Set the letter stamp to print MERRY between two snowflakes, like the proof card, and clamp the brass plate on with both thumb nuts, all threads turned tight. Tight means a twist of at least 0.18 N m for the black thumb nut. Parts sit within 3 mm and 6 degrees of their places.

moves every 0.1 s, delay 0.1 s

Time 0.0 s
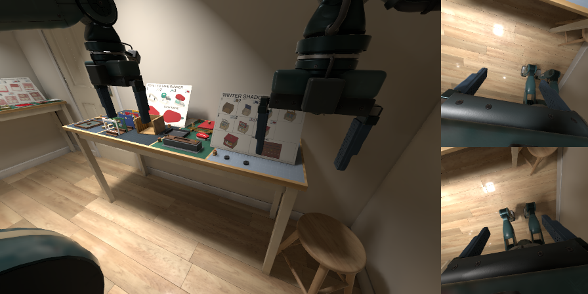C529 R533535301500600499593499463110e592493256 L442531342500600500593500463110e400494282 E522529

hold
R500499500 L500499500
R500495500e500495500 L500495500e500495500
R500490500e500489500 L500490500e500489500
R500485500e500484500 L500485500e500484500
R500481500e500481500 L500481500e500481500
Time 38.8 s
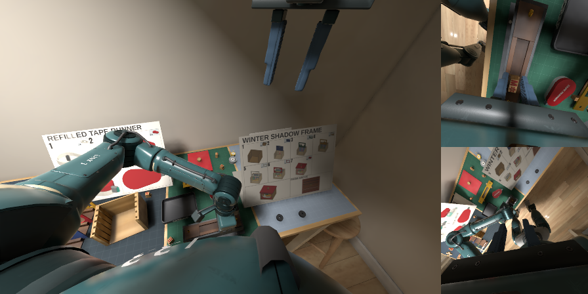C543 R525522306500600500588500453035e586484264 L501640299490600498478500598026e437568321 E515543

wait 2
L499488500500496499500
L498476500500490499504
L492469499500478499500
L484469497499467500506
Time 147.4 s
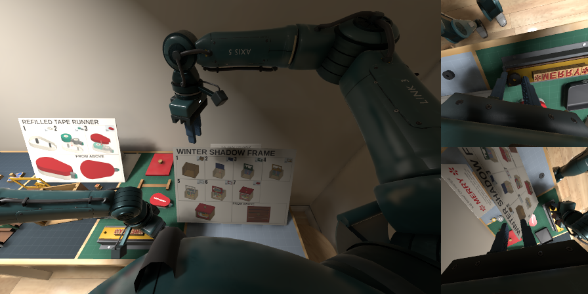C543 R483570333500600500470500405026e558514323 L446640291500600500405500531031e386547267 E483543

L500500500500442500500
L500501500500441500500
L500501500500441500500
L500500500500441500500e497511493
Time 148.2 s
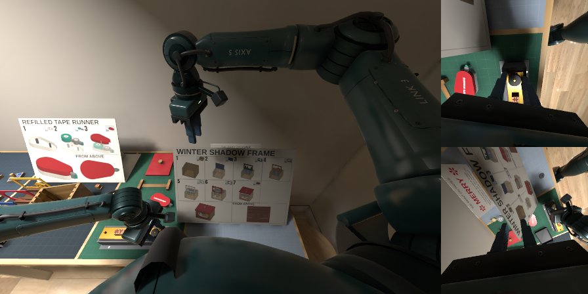C543 R483571333500600500470500405026e558514323 L446640291500600501483501402031e383558260 E483543

L500500500499442500500
L500500500500442500500
L500501500500442500500
L500500500500441499500e500511493
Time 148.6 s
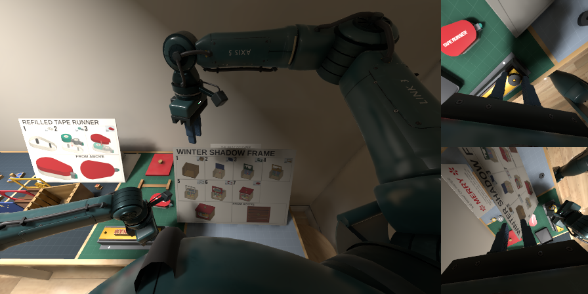C543 R483571333500600500470500405026e558514323 L446640291500600500554500416031e383563257 E483543

L500500500500441500500
L500500500500441500500
L500500500500442500500
L499500500500442500500e501510493
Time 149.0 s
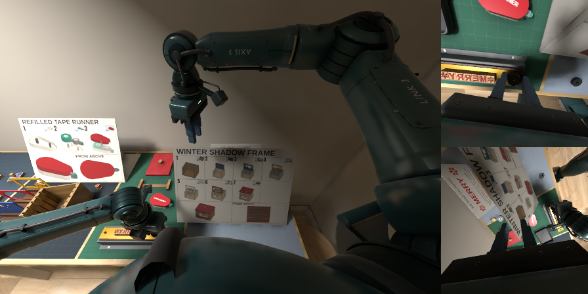C543 R483571333500600500470500405026e558514323 L446640291500600500600500497031e383568254 E483543

L500500500500445499487
L500500500500465500500
L500501500500487500500
L500501500500498500500
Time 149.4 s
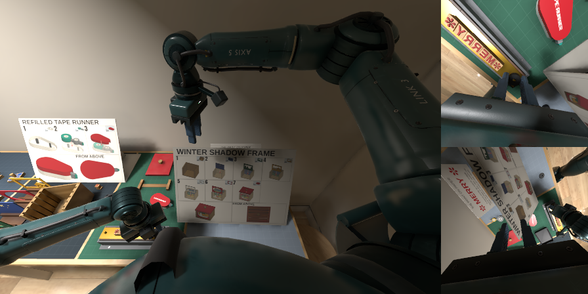C543 R483571333500600500470500405026e558514323 L446640291500600501583500556025e383572251 E483543

L500501500500504500500
L500501500500525500492
L500501500500547500500e498489507
L501501500500559500500
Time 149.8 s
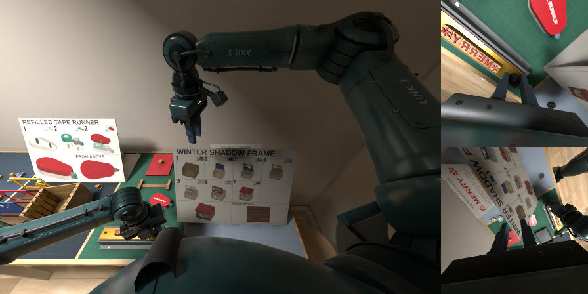C543 R483571333500600500470500405026e558514323 L446640292500600501589500545024e383572252 E483543

L501501500500561500500
L501501500500561500500
L500501500501561500500e499486508
L500501500501561500500
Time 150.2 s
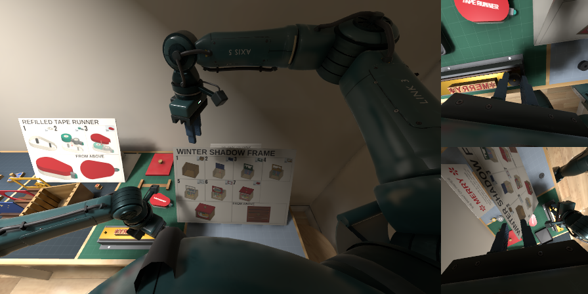C543 R483571333500600500470500405026e558514323 L446640291500600500587500451024e383567255 E483543

L500501500500561501500
L500500500500561501500
L500500500501561500500e502486509
L500500500501561500500
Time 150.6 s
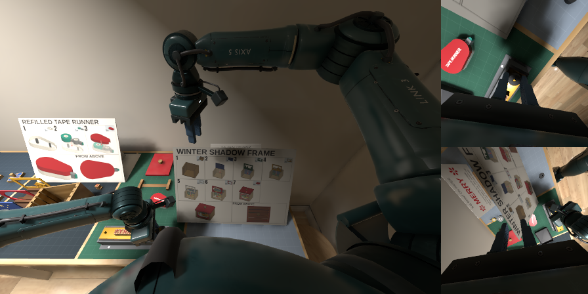C543 R483570333500600500470500405026e558514323 L446640291500600500516500401024e383561258 E483543

L500500500501561500500
L500501500501561500500
L500501500501561500500
L500500500500561501500e504486510
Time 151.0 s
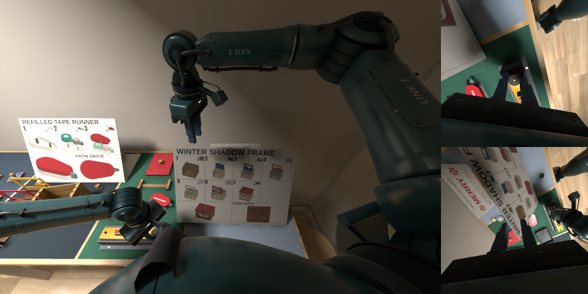C543 R483571333500600500470500405026e558514323 L446640291501600500434501425024e383556261 E483543

L500500500500558501500
L500500500500537500500
L500500500
hold
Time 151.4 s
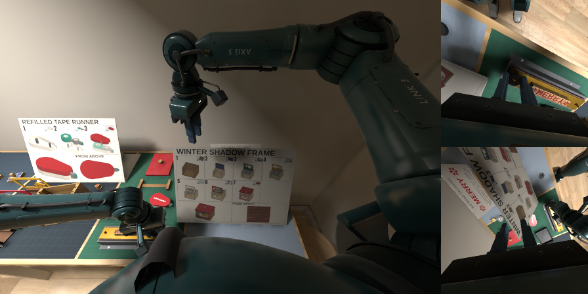C543 R483570333500600500470500405026e558514323 L446640291500600500402500481024e385551265 E483543

L500500500500500500504
L500500500500503500490
L500500500500517500500
L500500501501529500500
L500500501501523500500
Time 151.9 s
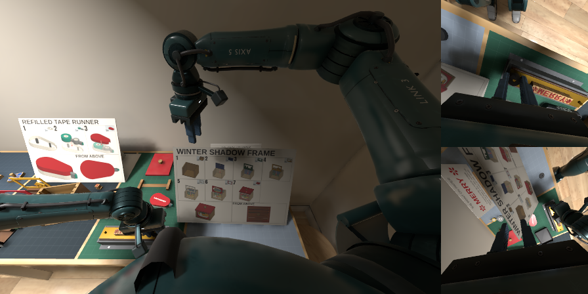C543 R483570333500600500470500405026e558514323 L446640291500600500400500490023e385551265 E483543

L500500500500510500500
L500500500500503500500
hold
hold
hold
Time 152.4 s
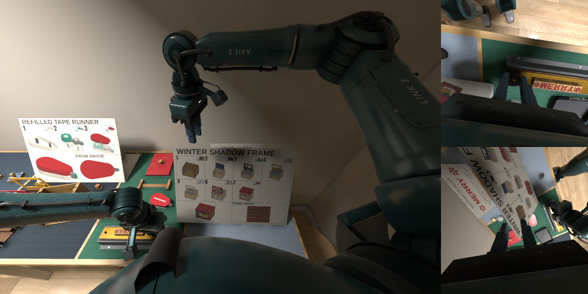C543 R483570333500600500470500405026e558514323 L446640291500600500400500510023e385550265 E483543

L500500500500501500513
hold
hold
hold
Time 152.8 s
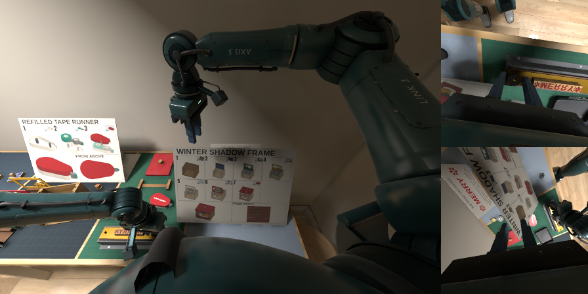C543 R483570333500600500470500405026e558514323 L446640291500600500401500510036e385550265 E483543

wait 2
L500487500500498500500
L501474500500493500503e497485498
L504473500500478500500e498487499
L508479499500464500500e499494500
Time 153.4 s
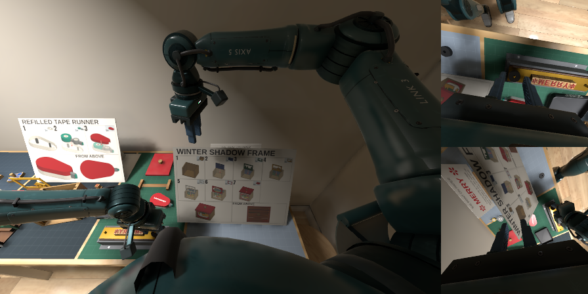C543 R483570333500600500470500405026e558514323 L446636291500600500400500508036e384546265 E483543

L513485499499456500500e503502504
L516489499499455500503e506506507
L519493498500455500500e507507509
L520494498500456500500e509509510
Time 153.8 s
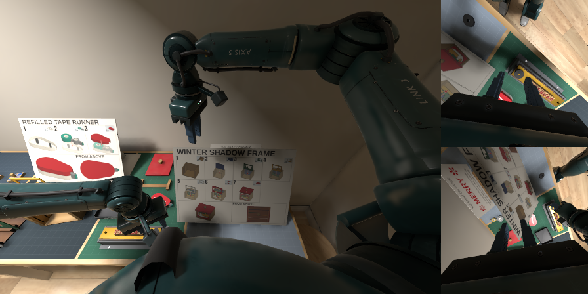C543 R483571333500600500470500405026e558514323 L451628291500600500413500450042e385546266 E483543

L521495498500455499500e512510511
L521497498500455499500e513511511
L521499498500455500500e513513511
L520500498499455500500e515514511
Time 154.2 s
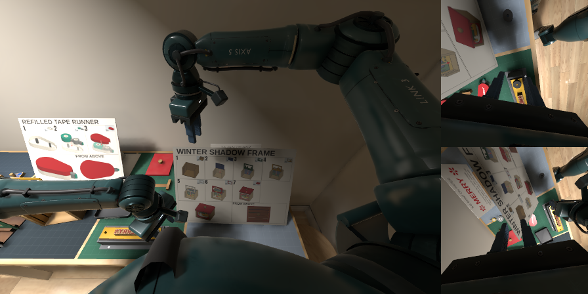C543 R483570333500600500470500405026e558514323 L459625290500600501461501408042e390550271 E483543

L520501498499455500500e514514510
L520502499500455500500e515516509
L521503498500455500500e516516509
L521503498500455499500
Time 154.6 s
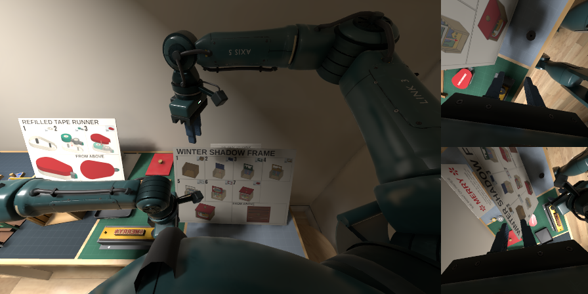C543 R483571333500600500470500405026e558514323 L467626289500600500518500402042e396557275 E483543

L521504498500455499500
L520505498500455500500
L520506498500455500500
L520507499500455500500
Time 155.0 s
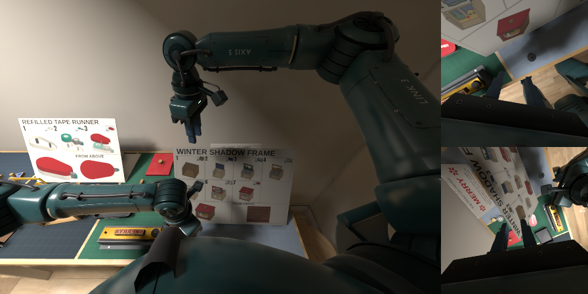C543 R483571333500600500470500405026e558514323 L476627288500600500574500433042e403564278 E483543

L518509498500455500500e517520501
L518510498500455500500e517520500
L517512498500455500500e516522497
L516513498500456500500e515524494
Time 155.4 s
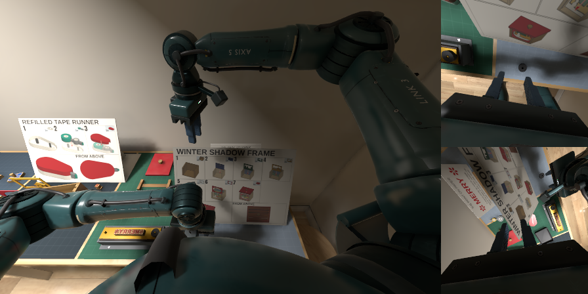C543 R483571333500600500470500405026e558514323 L485631288500600500600500500042e410573278 E483543

L512514498500459499500e512522492
L508514499500464500500e508519491
L504511500500472500500e506515492
L502508500500481500500e503510494
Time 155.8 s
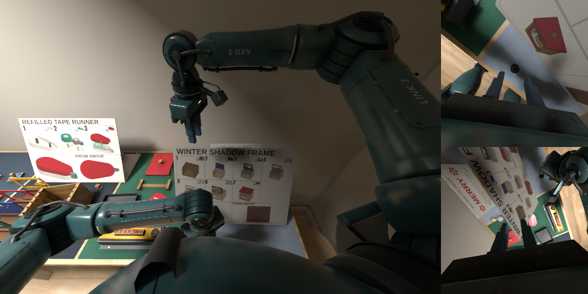C543 R483571333500600500470500405026e558514323 L489636287500600500586500551042e416582275 E483543

L500505500500490500500
hold
hold
hold
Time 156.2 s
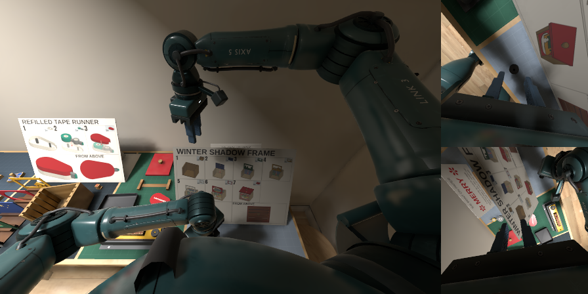C543 R483570333500600500470500405026e558514323 L490639287500600500571500571042e417585273 E483543

hold
L500505500
L499511500
L499518499
L499520499
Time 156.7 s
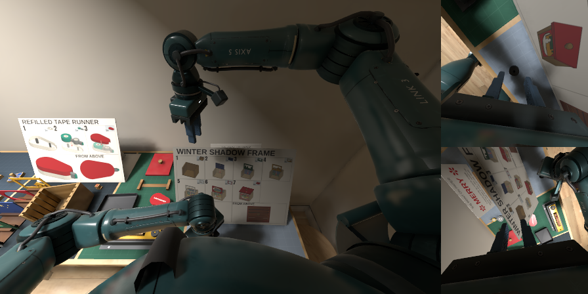C543 R483570333500600500470500405026e558514323 L490642287500600500571500570042e417586273 E483543

L499520499
L500518500
L500514500
L501509500
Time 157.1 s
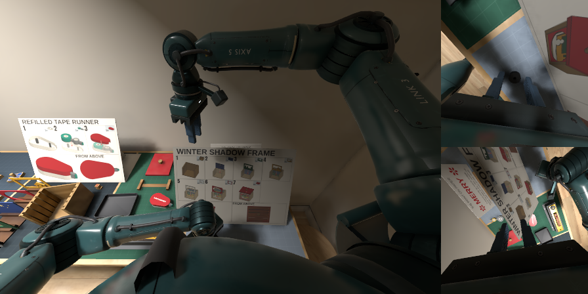C543 R483570333500600500470500405026e558514323 L490649287500600500571500570042e417589270 E483543

L500504500
L500501500
hold
L500500500500500500475
hold
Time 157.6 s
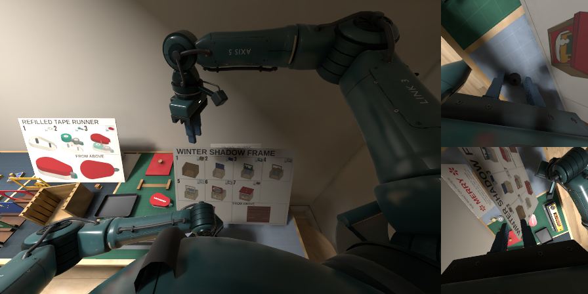C543 R483570333500600500470500405026e558514323 L490652287500600500571500570042e418590270 E483543

hold
hold
hold
hold
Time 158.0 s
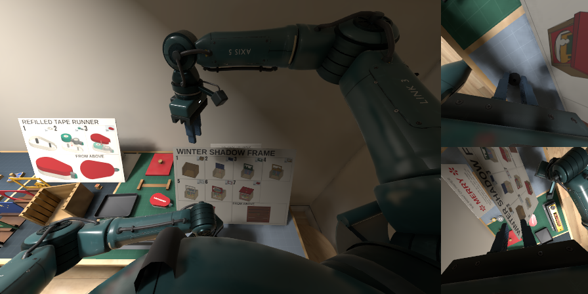C543 R483570333500600500470500405026e558514323 L490652287500600500571500570023e418590270 E483543

L500500500500500500492
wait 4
L500484500e497493505
L498469500500498500500e494488508
L486461501500491500500e484486503
L470462502500483500500e472487494
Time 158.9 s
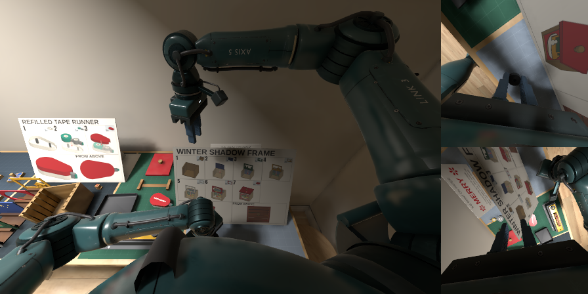C543 R483570333500600500470500405026e558514323 L490645287500600500570500571023e416587271 E483543

L454471503500476500500e460488483
L443482503500471500500e453489472
L438488502499469500500e452487464
L437490502499468501500e456485462
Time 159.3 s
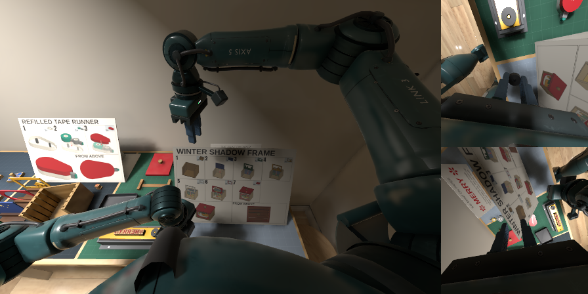C543 R483570333500600500470500405026e558514323 L469632288501600501539499592023e401582265 E483543

L437490503499468501500e459482460
L438490503500469501500e464481459
L438491504500469500500e469479459
L437494504500468500500e473478459
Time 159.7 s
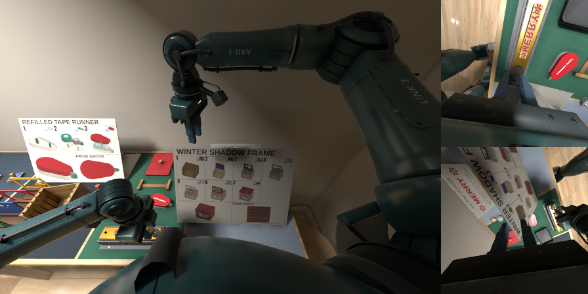C543 R483571333500600500470500405026e558514323 L443628289500600500493500600023e383575248 E483543

L437498505500468501500e478479462
L438501504500469501500
L442504504500472500500
L450506503500475500500
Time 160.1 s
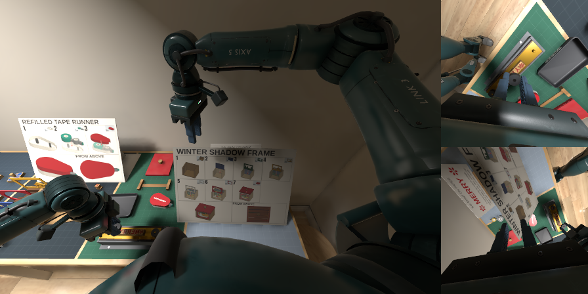C543 R483571333500600500470500405026e558514323 L416627291500600500449500586023e374566232 E483543

L465510503500481501500
L479513502500488501500
L491509501
L497503500500498500500
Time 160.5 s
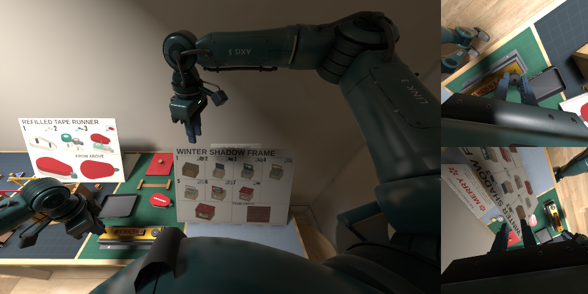C543 R483570333500600500470500405026e558514323 L403631292500600500430500571023e372564225 E483543

hold
hold
hold
L502506500
L502511500
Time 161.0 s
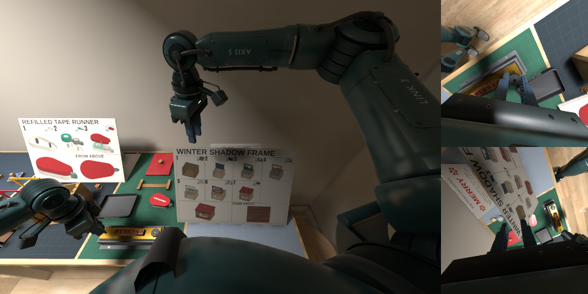C543 R483570333500600500470500405026e558514323 L403632292500600500429500570023e372564225 E483543

L501512500
L500510500
L501507500
L501504500
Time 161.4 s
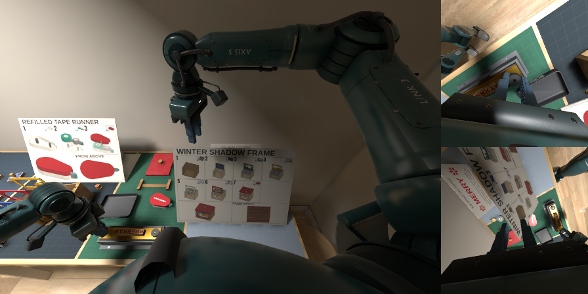C543 R483570333500600500470500405026e558514323 L403636292500600500429500571023e372566226 E483543

L499502500
L498502499
hold
L500501498
